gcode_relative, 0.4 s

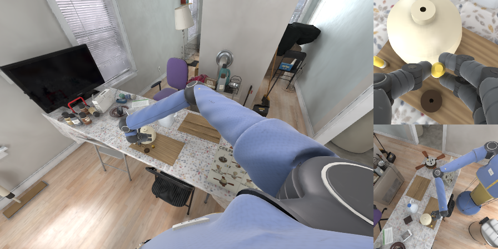R 856 29 873, 56 -19 -80, -34 -94 -1, 8, tips 0 -16 176, 15 13 178, -15 16 178. Base. Head -23 46. Camera 133 -35 1699, 64 -27 -72, -39 -92 0

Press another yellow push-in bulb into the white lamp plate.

G91 G1 X-36.9 Y-85.8 Z10.7 A0.2 B0.7 C-3.0 S0.0
M100 (index) 0.0 -1.0 -0.5
M100 (middle) 0.0 -0.9 -0.4
